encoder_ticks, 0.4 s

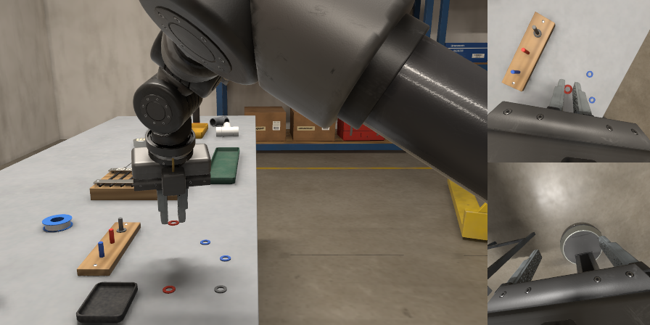R joints 147 -14 -126 88 -35 56 -158, 451 66 984, 0 0 -100, 0 -100 0, 110. L joints -19 126 -3 81 -47 28 121, 500 687 925, 36 9 -93, 26 -97 0, 16. Torso joints 535. Camera -122 555 1175, 97 3 -26, 3 -100 -1
3725,1893,611,3053,1650,2689,255,110,1834,3478,2018,2973,1516,2365,3424,16,535

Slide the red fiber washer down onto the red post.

3725,1893,611,3053,1650,2689,255,110,1610,3493,2031,2628,1604,2574,3325,0,535
